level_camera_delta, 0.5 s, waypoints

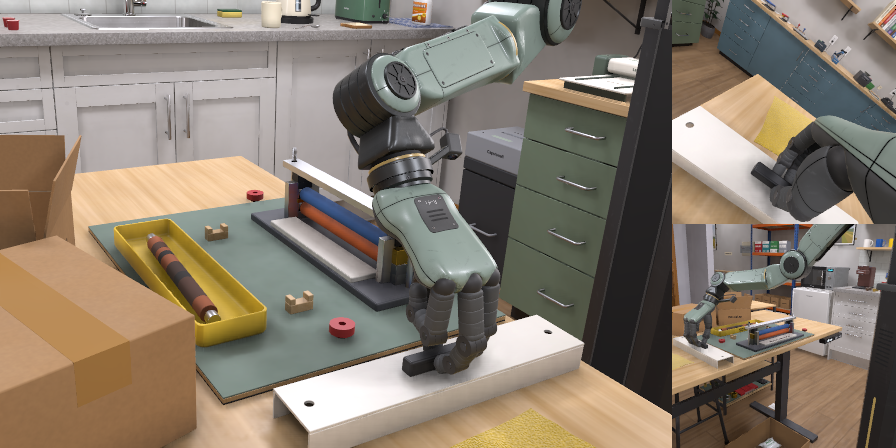R 128 369 631, 0 100 1, 51 0 -86, 11, tips 19 42 148, 30 72 150, 8 72 149, -13 48 77. Base. Camera 421, 2 36 93, 100 -5 0

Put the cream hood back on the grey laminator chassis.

R494445519499508500489t502524492i499488496m499489495r500500495 B500500500
